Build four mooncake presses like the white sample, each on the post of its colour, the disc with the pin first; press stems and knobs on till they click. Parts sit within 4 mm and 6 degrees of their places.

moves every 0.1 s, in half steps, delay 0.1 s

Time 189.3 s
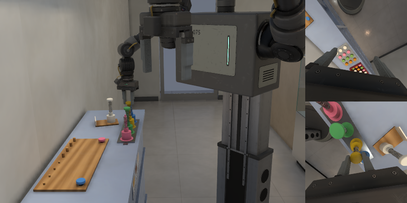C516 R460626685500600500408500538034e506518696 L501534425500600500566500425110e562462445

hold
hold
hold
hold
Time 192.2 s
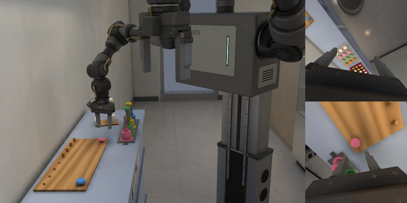C516 R431645637500600500408500538052e455530676 L501534425500600500566500425110e562462445

R486524475
R496508491
hold
hold
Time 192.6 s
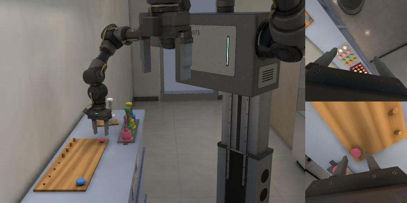C516 R428649632500600500408500538052e448533669 L501534425500600500566500425110e562462445

hold
hold
R500520500
R500538500
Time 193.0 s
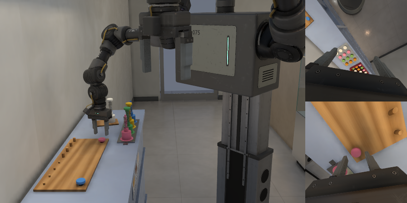C516 R428649633500600500408500538052e448533669 L501534425500600500566500425110e562462446

R500536500
R500522500
R500516500
R500514500
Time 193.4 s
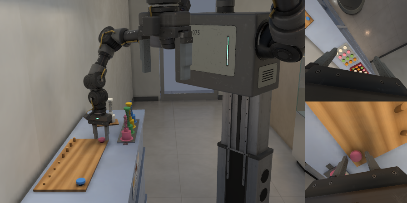C516 R428656633500600500408500538052e445535665 L501534425500600500566500425110e562462445

R502510500
hold
R500500500
R500500500500500500473
hold
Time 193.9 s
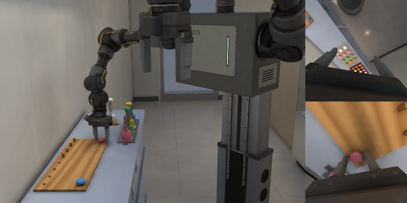C516 R428658633500600500408500538052e444536664 L501534425500600500566500425110e562462445

hold
R500498500
hold
hold
